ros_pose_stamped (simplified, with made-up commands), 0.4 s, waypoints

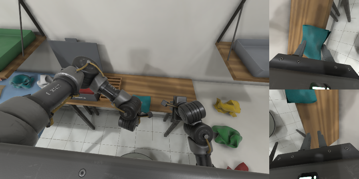R 447 -169 98, 56 9 -82, 83 0 56, 24. L 451 7 27, 70 -23 -68, -70 0 -72, 52. Base. Head 6 54. Camera 122 8 679, 58 6 -81, 10 -99 0
right_pose: {position: {x: 0.4470, y: -0.1694, z: 0.0979}, orientation: {x: 0.667, y: 0.684, z: 0.236, w: 0.178}}
right_gripper: {position: 0.0236}
left_pose: {position: {x: 0.4512, y: 0.0066, z: 0.0272}, orientation: {x: -0.615, y: 0.680, z: -0.347, w: 0.198}}
left_gripper: {position: 0.0525}
base: {forward: 0.0000, left: 0.0000, turn_left: 0.000}
head: {pan: 0.100, tilt: 0.951}

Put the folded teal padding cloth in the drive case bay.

right_pose: {position: {x: 0.4471, y: -0.1697, z: 0.0978}, orientation: {x: 0.667, y: 0.684, z: 0.236, w: 0.178}}
left_pose: {position: {x: 0.4503, y: 0.0060, z: 0.0269}, orientation: {x: -0.616, y: 0.679, z: -0.347, w: 0.199}}
left_gripper: {position: 0.0315}
base: {forward: -0.0001, left: 0.0000, turn_left: 0.000}
